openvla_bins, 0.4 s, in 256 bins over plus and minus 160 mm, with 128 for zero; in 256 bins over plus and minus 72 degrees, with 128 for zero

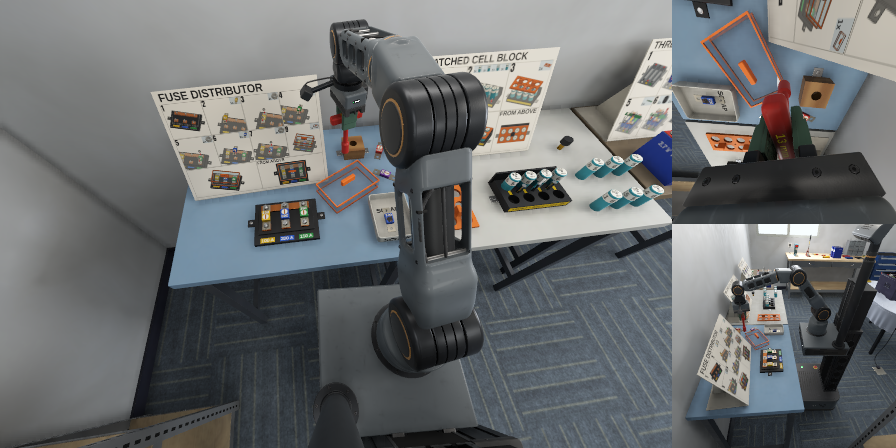R 28 -276 680, 0 50 86, -41 -79 46, 20. Base. Head -4 60. Camera 649, 0 -50 -87

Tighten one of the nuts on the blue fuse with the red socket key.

90 183 101 128 115 106 0 128 128 128 128 128
